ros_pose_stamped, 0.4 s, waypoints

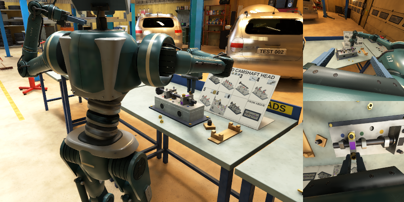R 546 -193 156, -1 0 -100, 31 95 0, 16. L 239 270 531, 55 -77 -31, -81 -58 0, 110. Base. Camera -661 -530 554, 84 41 -35, 43 -90 -1
right_pose: {position: {x: 0.5458, y: -0.1935, z: 0.1560}, orientation: {x: -0.159, y: -0.987, z: 0.000, w: 0.003}}
right_gripper: {position: 0.0162}
left_pose: {position: {x: 0.2387, y: 0.2700, z: 0.5314}, orientation: {x: 0.720, y: -0.371, z: 0.521, w: 0.269}}
left_gripper: {position: 0.1100}
base: {forward: 0.0000, left: 0.0000, turn_left: 0.000}

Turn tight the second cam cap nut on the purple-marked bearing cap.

right_pose: {position: {x: 0.5460, y: -0.1932, z: 0.1559}, orientation: {x: -0.571, y: -0.821, z: 0.002, w: 0.004}}
right_gripper: {position: 0.0092}
